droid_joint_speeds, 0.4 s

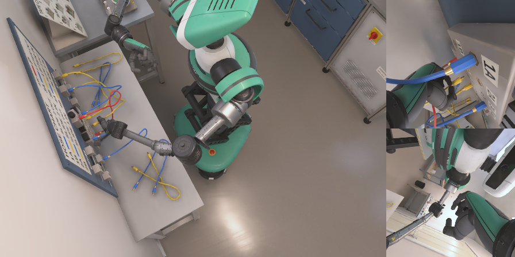R joints 99 72 -76 127 -15 56 37, 325 -32 1211, 36 89 -29, -93 37 0, 13, tips 18 27 107, 17 67 108, 6 43 75, -10 40 67, -21 39 59. L joints 90 23 -105 78 -75 31 -33, 588 -94 915, 26 -95 -18, -7 -20 98, 0, tips 19 -36 106, 19 -52 107, 7 -45 63, -10 -43 56, -22 -42 51. Torso joints 270. Base. Camera 427 619 2209, -15 -33 -93, -88 47 -2

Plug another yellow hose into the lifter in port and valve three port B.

[0.00, 0.00, 0.00, 0.00, 0.00, 0.00, 0.00, 0.86, 0.000, 0.000, 0.000, 0.000, 0.000, 0.000, 0.000, 0.000, 0.000, 0.000, 0.000, 0.000, 0.000, 0.000, 0.000, -0.05, -0.04, 0.06, -0.12, 0.04, 0.01, -0.15, 1.00, 0.000, 0.000, 0.000, 0.000, 0.000, 0.000, 0.000, 0.000, 0.000, 0.000, 0.000, 0.000, 0.000, 0.000, 0.000, 0.000, 0.000, 0.000, 0.000]
